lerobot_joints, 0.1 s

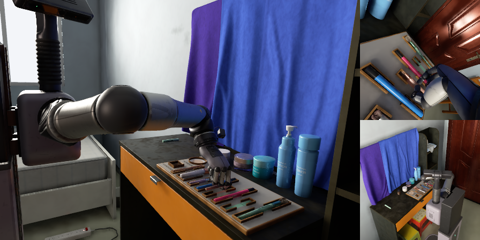R joints 149 73 27 114 -109 -101 125, 407 -395 774, 0 0 -100, -7 -100 0, 0, tips 15 30 90, 16 45 91, 6 38 54, -8 35 49. Torso joints 558. Base. Camera 6 -849 1061, 51 84 -18, 86 -51 3
{"j1.pos": 149.0, "j2.pos": 73.0, "j3.pos": 27.0, "j4.pos": 114.2, "j5.pos": -108.8, "j6.pos": -101.4, "j7.pos": 125.2, "grip.pos": 0, "thumb_x.pos": 14.6, "thumb_y.pos": 29.6, "thumb_z.pos": 89.9, "index_x.pos": 16.2, "index_y.pos": 45.0, "index_z.pos": 91.4, "middle_x.pos": 5.6, "middle_y.pos": 37.8, "middle_z.pos": 54.0, "ring_x.pos": -8.3, "ring_y.pos": 34.9, "ring_z.pos": 48.9, "t1.pos": 558.0, "forward.pos": 0.0, "left.pos": 0.0, "turn_left.pos": 0.0}

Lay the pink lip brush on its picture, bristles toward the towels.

{"j1.pos": 148.4, "j2.pos": 73.1, "j3.pos": 26.7, "j4.pos": 114.0, "j5.pos": -109.0, "j6.pos": -100.9, "j7.pos": 125.8, "grip.pos": 0, "thumb_x.pos": 14.9, "thumb_y.pos": 32.9, "thumb_z.pos": 88.6, "index_x.pos": 16.8, "index_y.pos": 41.9, "index_z.pos": 89.9, "middle_x.pos": 5.6, "middle_y.pos": 37.8, "middle_z.pos": 53.9, "ring_x.pos": -8.3, "ring_y.pos": 34.9, "ring_z.pos": 48.8, "t1.pos": 558.0, "forward.pos": 0.0, "left.pos": 0.0, "turn_left.pos": 0.0}
